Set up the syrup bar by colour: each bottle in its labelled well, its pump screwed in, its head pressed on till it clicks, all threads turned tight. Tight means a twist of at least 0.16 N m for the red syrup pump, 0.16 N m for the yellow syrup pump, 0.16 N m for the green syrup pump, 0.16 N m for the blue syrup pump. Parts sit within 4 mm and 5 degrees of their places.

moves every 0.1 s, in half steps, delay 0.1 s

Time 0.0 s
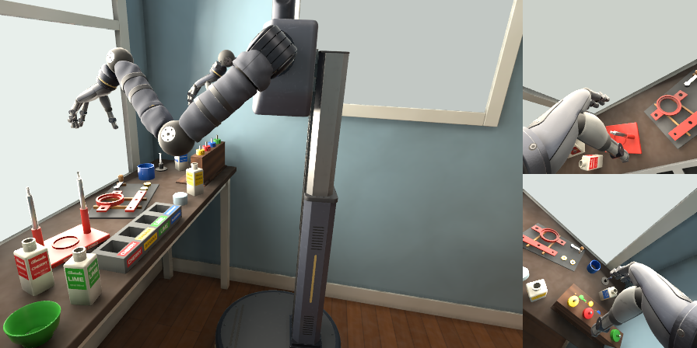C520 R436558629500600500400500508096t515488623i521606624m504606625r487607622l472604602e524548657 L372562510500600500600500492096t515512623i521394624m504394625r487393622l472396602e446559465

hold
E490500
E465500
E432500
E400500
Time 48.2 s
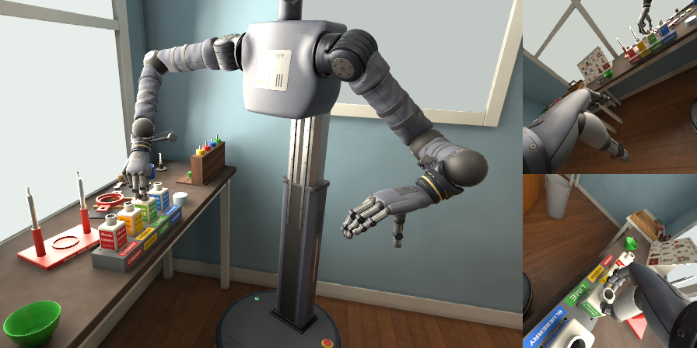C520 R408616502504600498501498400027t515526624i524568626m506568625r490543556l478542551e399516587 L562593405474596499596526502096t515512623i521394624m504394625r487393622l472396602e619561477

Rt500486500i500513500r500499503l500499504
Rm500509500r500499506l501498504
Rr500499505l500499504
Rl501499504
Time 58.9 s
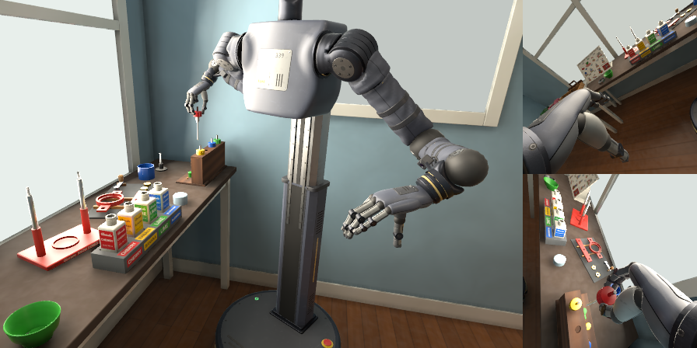C520 R427568621500600500425500433031t515524624i524569625m505569625r490542556l478542551e506553612 L562593405474597499596526502096t515512623i521394624m504394625r487393622l472396602e619561477

R451504382498438498500
R453506380498436500500
R457506379498438500500
R459504379498440500500
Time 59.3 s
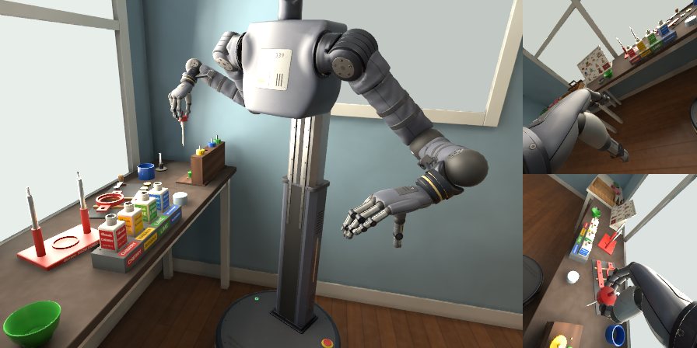C520 R417569595501600500465500406031t515524624i524569625m505569625r490542556l478542551e490555617 L562593405474596499596526502096t515512623i521394624m504394625r487393622l472396602e619561477

R463504377498442500500
R465504377498442500500
R469504374498444500500
R471504374498446500500
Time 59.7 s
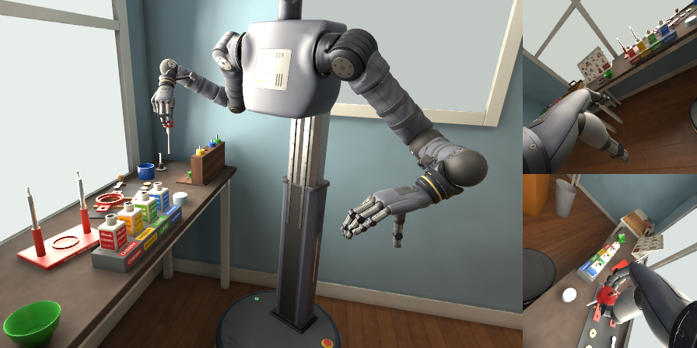C520 R409570568501600500508500400031t515524624i524569625m505569625r490542556l478542551e465554619 L562593405474596499596526502096t515512623i521394624m504394625r487393622l472396602e619561477

R473506374498446500500e367490474
R473506374498448498500e364486460
R475504378498450498500
R480504385498452500500
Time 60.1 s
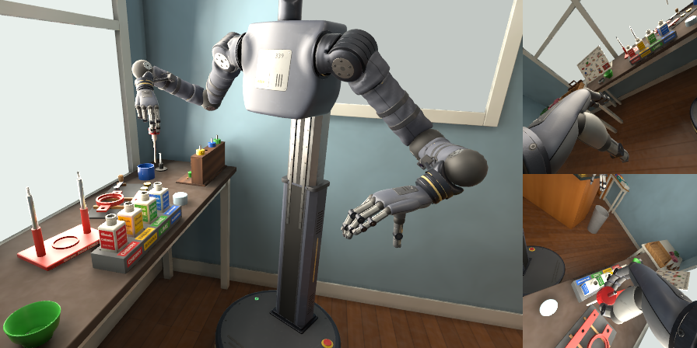C520 R404571541502600501547500412031t515524624i524569625m505569625r490542556l478542551e435549612 L562593405474596499596526502096t515512623i521394624m504394625r487393622l472396602e619561477

R485504399496456500500
R488502415496462500500
R489502423496466500500
R489502423498466498500
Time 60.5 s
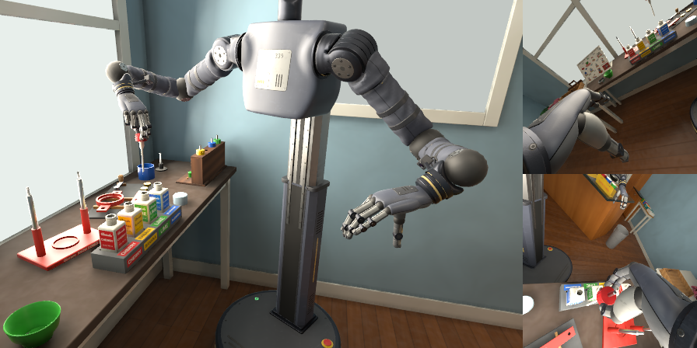C520 R401572521502600502572500431031t515524624i524569625m505569625r490542556l478542551e415540599 L562593405474597499596526502096t515512623i521394624m504394625r487393622l472396602e619561477

R491504418498464498500
R493504416498462500500
R494504408498458500500
R496502392498448500500e463504357
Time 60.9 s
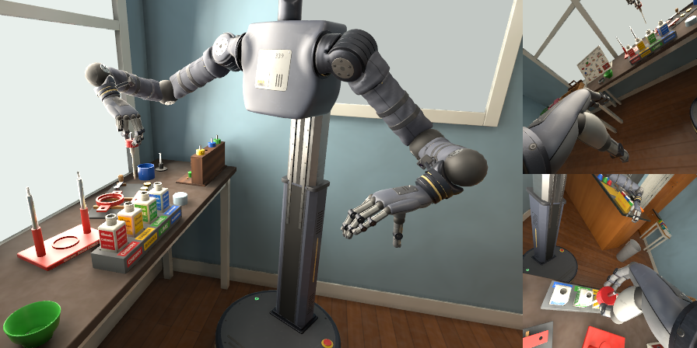C520 R399573504502600501589499454031t515524624i524569625m505569625r490542556l478542551e406546575 L562593405474597499597526502096t515512623i521394624m504394625r487393622l472396602e619561477

R501502377498438500500t500519495i498490497m501491497r500501500e458470345
R501502371500438500500e466446340
R501504371500442500500e482434341
R501508379498446502500e500432343
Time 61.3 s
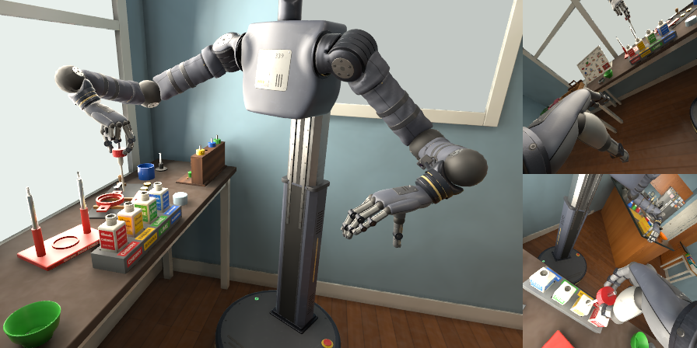C520 R399574477503600503600497496031t514524624i523569625m507570625r490543556l478542551e399536540 L562593405474597499597526502096t515512623i521394624m504394625r487393622l472396602e619561477

R503516397498454502500e518440362
R502524436498470502500e520460408
R500526472498484502500e512478455
R497516494e505494486
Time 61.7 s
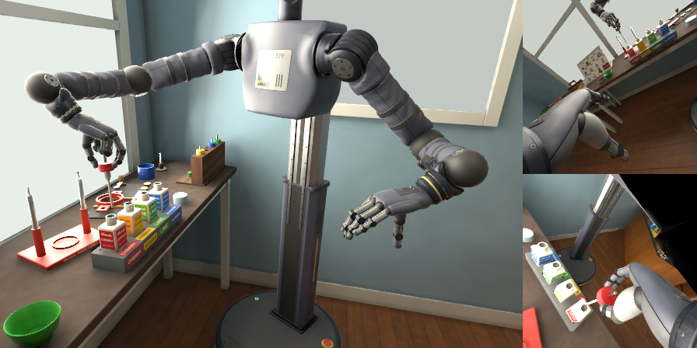C520 R399578459501600503597498526031t514524624i523569625m507570625r490543556l478542551e403527519 L562593405474596499596526502096t515512623i521394624m504394625r487393622l472396602e619561477

hold
Rt503519495
R500500500
R502504500
